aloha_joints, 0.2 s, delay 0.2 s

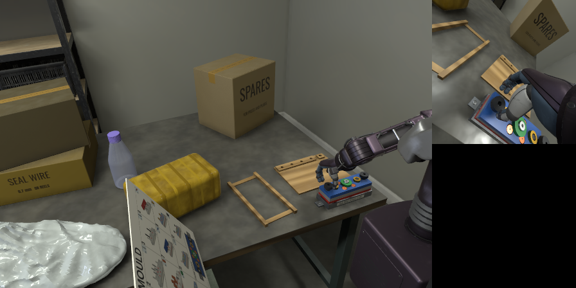R joints 118 37 -121 126 61 -60 88, 469 -69 76, 0 0 -100, 98 19 0, 38, tips 2 13 104, 19 63 105, 6 64 106, -8 34 55, -18 32 50. Torso joints 479. Base. Camera -256 405 741, 84 -13 -52, -20 -98 -7
[2.062, 0.653, -2.112, 2.195, 1.059, -1.044, 1.535, 0.47, 0.002, 0.013, 0.104, 0.019, 0.063, 0.105, 0.006, 0.064, 0.106, -0.008, 0.034, 0.055, -0.018, 0.032, 0.050, 0.479, 0.000, 0.000, 0.000]

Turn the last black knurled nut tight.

[2.030, 0.621, -2.096, 2.066, 1.102, -0.988, 1.428, 0.44, 0.017, 0.016, 0.105, 0.019, 0.063, 0.105, 0.006, 0.063, 0.106, -0.008, 0.034, 0.055, -0.018, 0.032, 0.050, 0.479, 0.000, 0.000, 0.001]
